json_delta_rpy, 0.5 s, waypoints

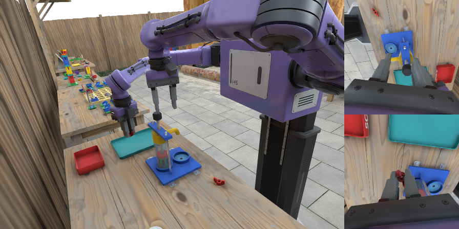R 553 -174 151, -1 0 -100, -90 -44 1, 17. L 436 -19 293, 0 0 -100, 98 -18 -1, 46. Base. Camera 616 547 525, -30 -86 -41, -92 37 -10

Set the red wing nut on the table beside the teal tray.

{"right": {"position": {"x": 22.1, "y": -9.6, "z": -122.8}, "rotation": {"roll": 0.1, "pitch": -0.5, "yaw": 1.6}, "grip": 0.00}, "left": {"position": {"x": 18.3, "y": -56.0, "z": -43.1}, "rotation": {"roll": -0.3, "pitch": 0.0, "yaw": 18.1}}}
